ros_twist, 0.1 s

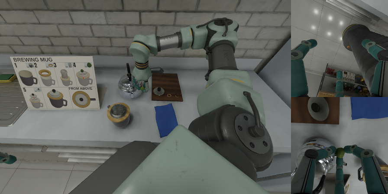R 428 -365 125, 5 -6 -100, -27 96 -7, 22, tips 0 -18 146, 17 10 146, -16 9 146. L 362 207 253, 0 0 -100, 12 -99 0, 117, tips 0 67 147, 57 -33 147, -57 -33 147. Base. Head -44 48. Camera 82 -55 575, 48 -46 -75, -69 -72 0

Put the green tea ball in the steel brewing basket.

right_twist: {linear: {x: -0.030, y: 0.230, z: 0.041}, angular: {x: 0.13, y: 0.01, z: -0.13}}
right_gripper: {position: 0.007}
right_thumb: {thumb_x: 0.000, thumb_y: 0.000, thumb_z: 0.000}
right_index: {index_x: 0.000, index_y: 0.000, index_z: 0.000}
right_middle: {middle_x: 0.000, middle_y: 0.000, middle_z: 0.000}
left_twist: {linear: {x: 0.000, y: 0.000, z: 0.000}, angular: {x: 0.00, y: 0.00, z: 0.00}}
left_gripper: {position: 0.117}
left_thumb: {thumb_x: 0.000, thumb_y: 0.000, thumb_z: 0.000}
left_index: {index_x: 0.000, index_y: 0.000, index_z: 0.000}
left_middle: {middle_x: 0.000, middle_y: 0.000, middle_z: 0.000}
cmd_vel: {linear: {x: 0.000, y: 0.000}, angular: {z: 0.00}}
head: {pan: 0.00, tilt: 0.00}
